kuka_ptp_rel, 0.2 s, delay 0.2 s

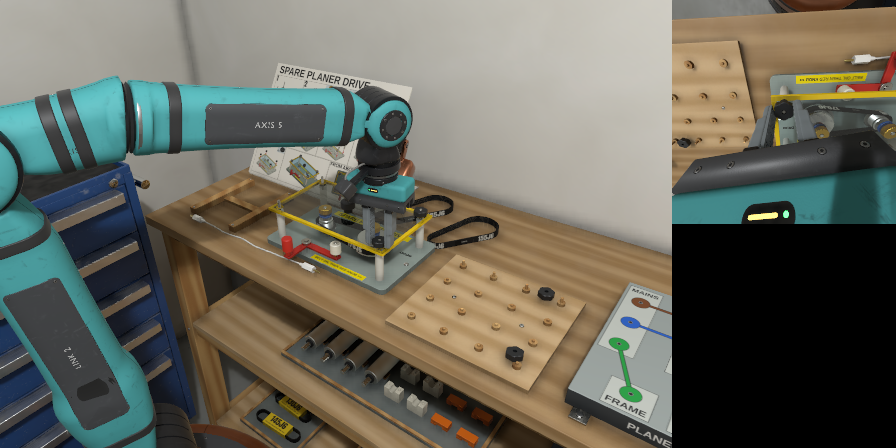R joints 36 -13 114 0 79 -34, 435 -268 103, 0 0 -100, 3 100 0, 26. Camera -297 -589 612, 75 42 -51, 46 -89 -5

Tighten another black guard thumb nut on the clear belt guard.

PTP_REL {A1 -0.01, A2 0.10, A3 -0.08, A4 -0.02, A5 0.04, A6 23.22}
GRIP(0.1)
